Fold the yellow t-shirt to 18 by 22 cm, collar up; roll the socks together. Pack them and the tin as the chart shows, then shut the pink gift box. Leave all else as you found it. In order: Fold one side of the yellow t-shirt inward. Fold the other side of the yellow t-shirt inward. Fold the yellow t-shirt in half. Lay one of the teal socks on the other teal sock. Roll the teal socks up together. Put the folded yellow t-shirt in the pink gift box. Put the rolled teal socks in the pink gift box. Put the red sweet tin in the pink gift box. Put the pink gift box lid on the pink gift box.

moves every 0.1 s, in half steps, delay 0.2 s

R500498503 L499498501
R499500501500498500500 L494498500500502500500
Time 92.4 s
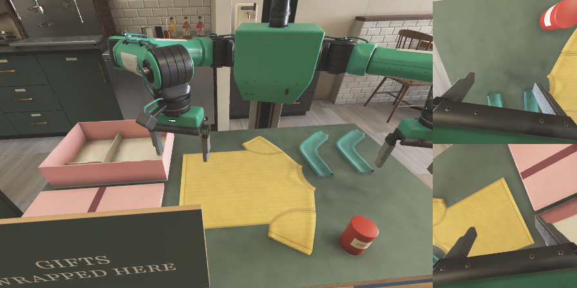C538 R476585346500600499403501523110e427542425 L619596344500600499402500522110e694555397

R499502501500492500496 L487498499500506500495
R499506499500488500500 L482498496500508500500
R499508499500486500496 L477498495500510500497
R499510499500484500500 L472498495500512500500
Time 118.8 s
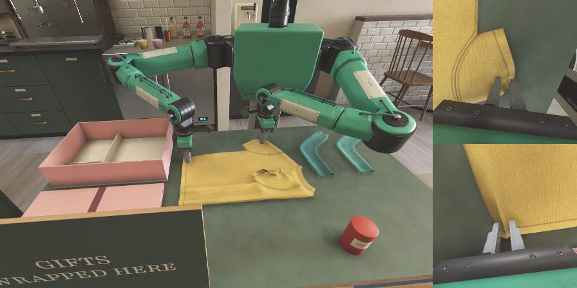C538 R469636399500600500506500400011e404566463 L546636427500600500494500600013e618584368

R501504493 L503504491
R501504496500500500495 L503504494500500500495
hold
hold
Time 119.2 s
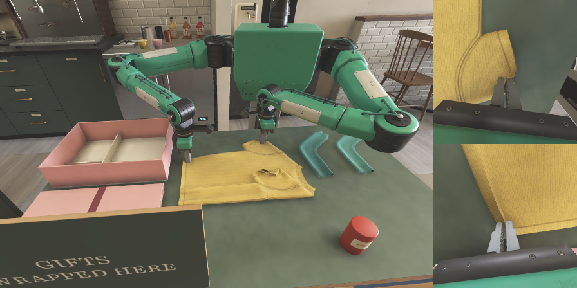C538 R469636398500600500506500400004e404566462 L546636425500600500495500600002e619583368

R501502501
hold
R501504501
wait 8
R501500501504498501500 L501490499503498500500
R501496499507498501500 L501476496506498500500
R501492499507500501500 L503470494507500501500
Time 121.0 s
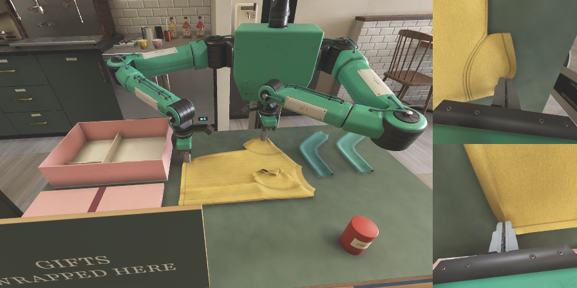C538 R469634397500600506506506400004e405566459 L546629423500600507494493600002e623580367

R501490496507500501500 L505472480507500501500
R501490496506500500500 L504474476508500500500
R503490494506500500500 L502474474508500500500
R501490493507500501500 L502474472507500501500
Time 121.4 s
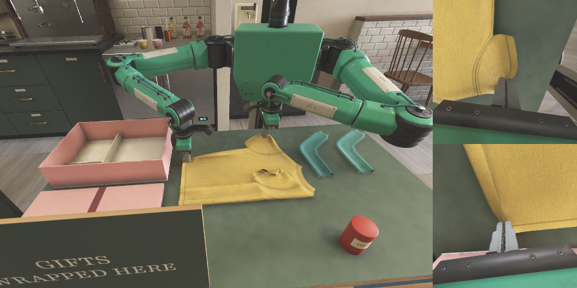C538 R469633396499599511506511401004e406565457 L547623419499599512494488599002e627578367

R503490491507500501500 L505478469507500501500
R504490493506500503500 L505480466507500501500
R503492491506500503500 L505480466507500501500
R503492491506500500500 L503482465508500500500
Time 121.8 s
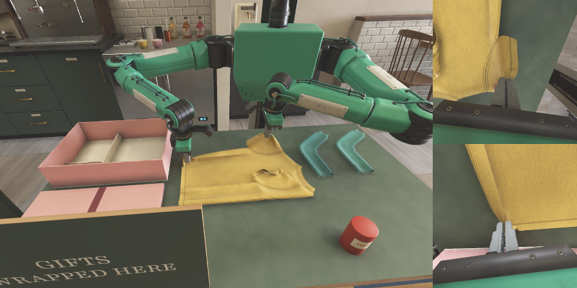C538 R469631394499599516506516401004e407565454 L547618412499598519494481598002e632576367

R503492491506500500500 L505484463508500500500
R503494491507500501500 L503486462507500501500
R503494491507500501500 L505488460506500500500
R501494490506500500500 L505490460506500500500
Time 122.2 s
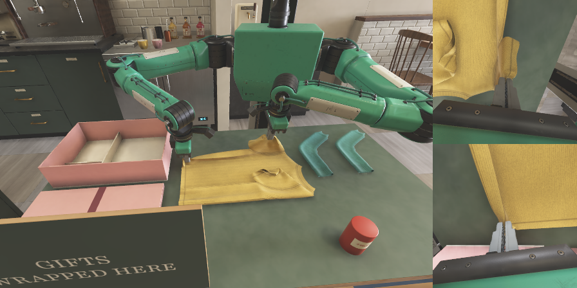C538 R469629391499598521506521402004e409565449 L547614402498597525494475597002e638574368

R501494490506500500500 L505492460507500501500
R503496491507500501500 L505494460507500501500
R503496491507500501500 L505498460507500501500
R501498490504500501500 L503500459507500501500
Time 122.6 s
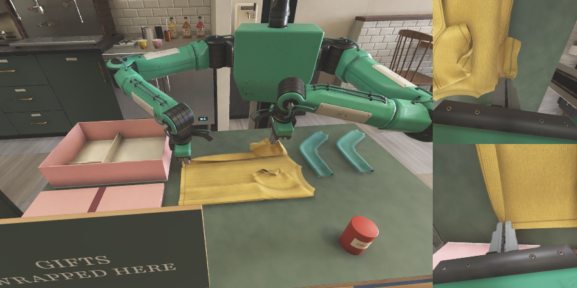C538 R470629389499597525506525403004e410564447 L548612394498595530494470595002e640574368

R501498490504500501500 L505502460508500500500e504500501
R503498491507500501500 L503504462508500500500e503496500
R503500491507500501500 L503506462507500501500e501506501
R503500491506500500500 L505508463506500500500e499510501
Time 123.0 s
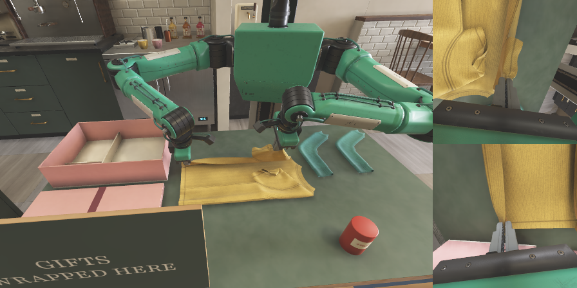C538 R470628387498596529506529405004e412564443 L549612385498593536494464593002e641575368

R503500491506500500500 L505510466506500500500e499510501
R501500493507500501500 L502512469507500501500e494508500
R501502493507500501500 L503516470507500501500
R501502493506500500500 L505518472507500501500
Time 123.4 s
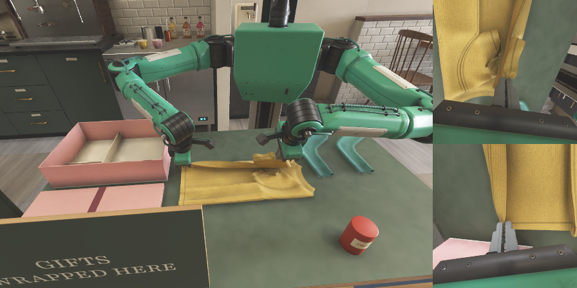C538 R470629385498594534506534406004e414565440 L549615377498591541494458591002e641576369

R503504494506500500500 L504518473507500501500
R501504496506500503500 L502518477507500501500
R501504496506500503500 L502520480508500500500
R503504497506500500500 L504524482508500500500
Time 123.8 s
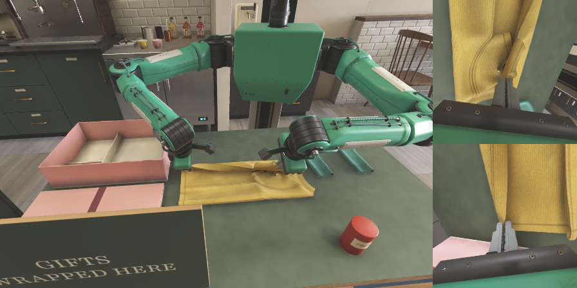C538 R470630383498592539506539408003e417566437 L549619370497588547495453588002e640578369

R503506497506500500500 L502526486506500500500
R500506497507500501500 L503526489506498500500
R501504499507500501500 L501526490507500501500
R501506499506500500500 L501526496507500501500
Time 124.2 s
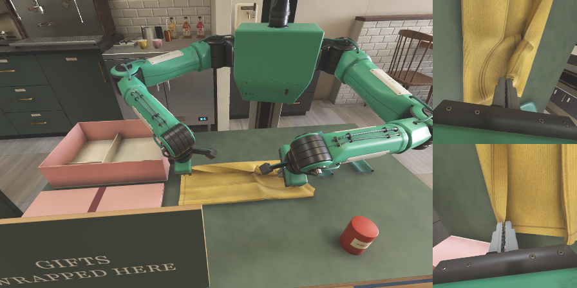C538 R470632382497590544506544410003e419567433 L550625366497585553494447585002e638582369

R500506500506500500500 L501526499507500501500
hold
L501504501
hold
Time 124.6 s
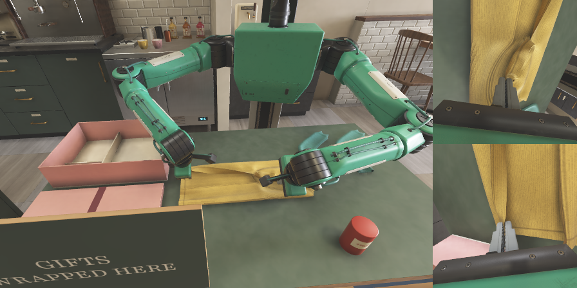C538 R470633381497588547506547412003e420568432 L550630364497582557495443582002e637586370

hold
R501500501
hold
hold
L501498501501500499500
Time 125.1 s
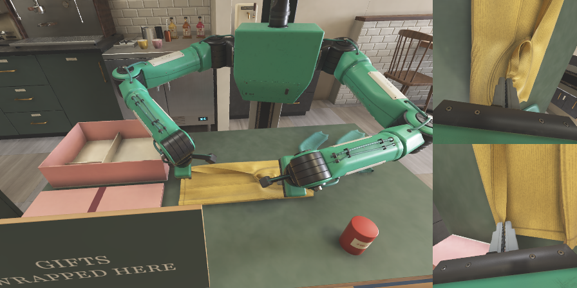C538 R470633381497588547506547412003e420568432 L550631365496582557495443582002e637586370

hold
hold
R501496501500500500510 L501496501499500501512
R501494499500500500518 L501494499499500501520
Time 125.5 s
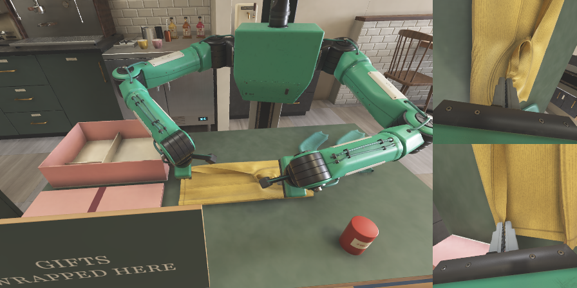C538 R470633381497588547506547412003e420568432 L550631364497582557495443582002e637586370

R501492496 L501492496
R503492491501500501507 L503494491500500500506
R502494486e512490484 L502496486
R502496480e515494481 L502496480
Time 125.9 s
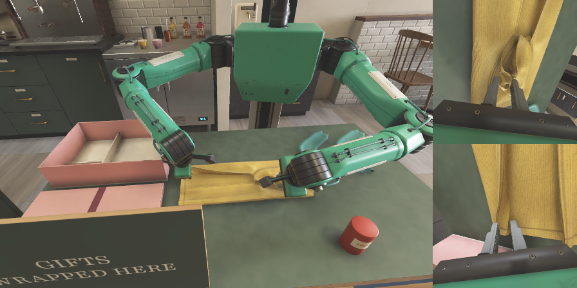C538 R470633381498588547506547412021e421568431 L550630364497582557495443582022e637585370

R504494476 L502494477
R504494476499500501503 L502494477500500500504
R504490476 L502490474
R504486476499500499503 L502486474500500500503
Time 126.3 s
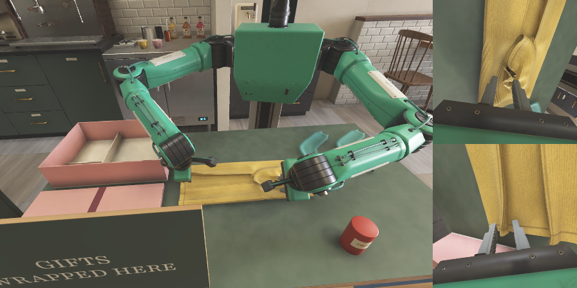C538 R470632376497588548505548412032e424566427 L550629359497582557495443582032e635584369

R502476477e515478481 L504476479e487480493
R502466483e515462481 L504468484
R501474493e511474486 L503474491
R501490499
